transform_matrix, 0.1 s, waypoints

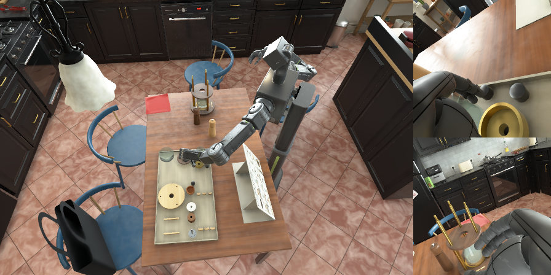R 301 -342 394, 8 86 -50, 100 -9 0, 27, tips 13 20 105, 18 59 106, 3 59 106, -11 60 102, -23 61 92. L 358 389 64, 0 0 -100, 36 93 0, 78, tips 13 6 104, 20 -85 105, 6 -85 105, -8 -34 56, -18 -33 50. Base. Camera -83 1112 1516, 27 -52 -81, -89 -46 0
right matrix: 0.044 0.996 0.076 0.301 0.501 -0.087 0.861 -0.342 0.864 0.000 -0.503 0.394; gripper: 0.027; thumb: 0.013 0.020 0.105; index: 0.018 0.059 0.106; middle: 0.003 0.059 0.106; ring: -0.011 0.060 0.102; little: -0.023 0.061 0.092
left matrix: -0.935 0.355 0.005 0.358 0.355 0.935 0.000 0.389 -0.005 0.002 -1.000 0.064; gripper: 0.078; thumb: 0.013 0.006 0.104; index: 0.020 -0.085 0.105; middle: 0.006 -0.085 0.105; ring: -0.008 -0.034 0.056; little: -0.018 -0.033 0.050
base: 0.000 0.000 0.000

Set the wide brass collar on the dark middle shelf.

right matrix: 0.044 0.996 0.076 0.301 0.501 -0.087 0.861 -0.342 0.864 0.001 -0.503 0.394; gripper: 0.028; thumb: 0.013 0.019 0.105; index: 0.019 0.058 0.106; ring: -0.011 0.059 0.102
left matrix: -0.935 0.355 0.005 0.358 0.355 0.935 0.000 0.389 -0.004 0.001 -1.000 0.038; thumb: 0.013 0.005 0.104; middle: 0.006 -0.084 0.105; ring: -0.008 -0.034 0.055; little: -0.017 -0.033 0.049
